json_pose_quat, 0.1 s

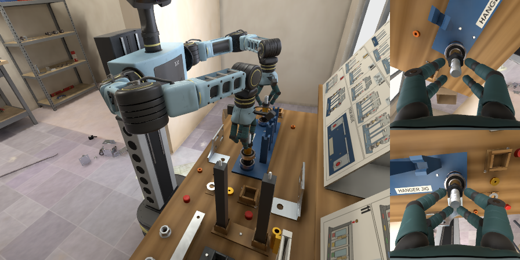R 440 -104 123, 0 0 -100, -7 -100 0, 30, tips 19 -22 130, 19 24 131, -19 11 127, -19 -11 127. L 447 212 124, 1 0 -100, -88 -48 -1, 34, tips 19 25 132, 19 -25 132, -19 -23 131, -19 23 131. Base. Camera 584 -653 543, -43 72 -55, 89 45 -10
{"right": {"position": [0.440, -0.104, 0.123], "rotation": [0.001, 0.999, -0.034, 0.002], "gripper": 0.030, "thumb": [0.019, -0.022, 0.130], "index": [0.019, 0.024, 0.131], "middle": [-0.019, 0.011, 0.127], "ring": [-0.019, -0.011, 0.127]}, "left": {"position": [0.447, 0.212, 0.124], "rotation": [0.003, -0.860, 0.510, -0.003], "gripper": 0.034, "thumb": [0.019, 0.025, 0.132], "index": [0.019, -0.025, 0.132], "middle": [-0.019, -0.023, 0.131], "ring": [-0.019, 0.023, 0.131]}, "base": [0.000, 0.000, 0.000]}

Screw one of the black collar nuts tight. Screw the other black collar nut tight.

{"right": {"position": [0.442, -0.114, 0.123], "rotation": [0.001, 0.962, 0.272, 0.002], "gripper": 0.031, "thumb": [0.019, -0.023, 0.131], "middle": [-0.019, 0.022, 0.131], "ring": [-0.019, -0.022, 0.131]}, "left": {"position": [0.440, 0.203, 0.123], "rotation": [0.001, -0.977, 0.212, -0.001], "gripper": 0.033, "thumb": [0.019, 0.024, 0.132], "index": [0.019, -0.026, 0.131], "middle": [-0.019, -0.024, 0.131], "ring": [-0.019, 0.024, 0.131]}}
